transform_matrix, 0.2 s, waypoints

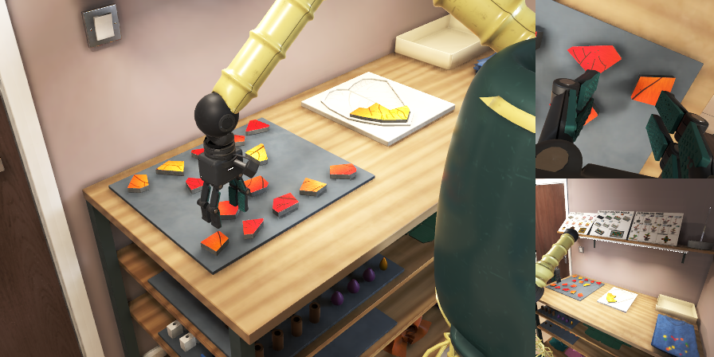R 598 226 83, 0 0 -100, -2 100 0, 66. Base. Camera -217 861 855, 60 -57 -56, -70 -71 -3
matrix: -1.000 -0.022 0.001 0.598 -0.022 1.000 -0.001 0.226 -0.001 -0.001 -1.000 0.083; gripper: 0.066
base: 0.000 0.000 0.000

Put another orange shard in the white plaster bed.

matrix: -0.996 -0.086 0.001 0.596 -0.086 0.996 0.006 0.259 -0.002 0.006 -1.000 0.070
